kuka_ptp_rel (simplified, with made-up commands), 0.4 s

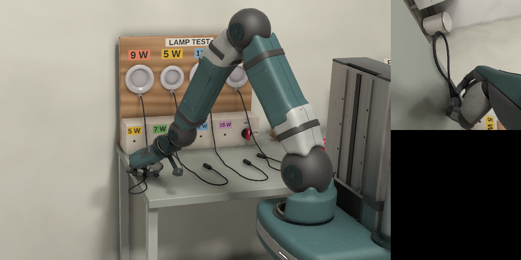R joints 60 25 126 -22 -53, 315 -482 781, -22 -58 -78, 94 -35 0, 1, tips 18 35 105, 18 58 107, 6 43 69. Torso joints 472. Base. Camera 704 1172 1444, -30 -91 -29, -95 30 2

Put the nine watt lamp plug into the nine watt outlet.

PTP_REL {A1 0.08, A2 -1.78, A3 -2.13, A4 6.12, A5 -3.12}
GRIP(0.0)
SET_thumb({thumb_x 0.6, thumb_y 9.1, thumb_z -6.4})
SET_index({index_x 1.8, index_y -7.6, index_z -5.8})
SET_middle({middle_x 0.0, middle_y 1.1, middle_z -2.8})
